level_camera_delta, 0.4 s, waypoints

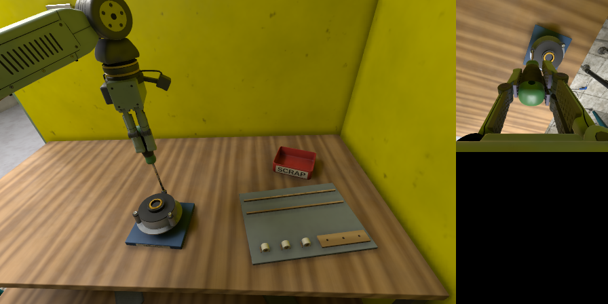R -208 263 431, 0 100 1, 21 1 -98, 31. Base. Camera 511, -3 58 81, 100 6 0

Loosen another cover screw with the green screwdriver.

R501503497500392500491
